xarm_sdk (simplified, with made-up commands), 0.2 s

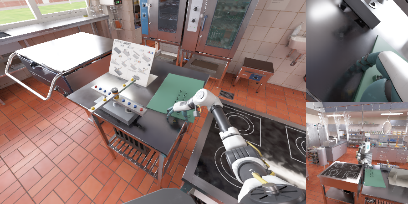R 497 -316 13, 1 1 -100, 62 79 2, 96, tips 15 -13 123, 24 106 124, 6 106 125, -10 40 66, -22 39 59. Base. Head -17 44. Camera 71 -29 622, 69 -21 -69, -29 -96 0
arm.set_servo_cartesian([496.7, -315.9, 13.5, 179.1, -0.2, 141.7])
arm.set_gripper_position(850)
arm.move_thumb(14.8, -12.9, 122.7)
arm.move_index(24.1, 105.6, 123.9)
arm.move_middle(6.2, 106.2, 125.5)
arm.move_ring(-9.7, 40.3, 65.7)
arm.move_little(-21.7, 38.9, 59.1)
base.move(0.0, 0.0, 0.0)
head.move(-17.1, 43.5)

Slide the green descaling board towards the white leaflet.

arm.set_servo_cartesian([526.9, -322.9, 13.9, 178.8, 0.2, 140.7])
arm.move_thumb(15.3, -12.2, 123.0)
arm.move_index(23.9, 105.1, 124.5)
arm.move_middle(4.3, 106.4, 124.4)
arm.move_ring(-9.7, 40.3, 65.8)
arm.move_little(-21.5, 38.9, 59.2)
base.move(0.0, 0.1, 0.0)
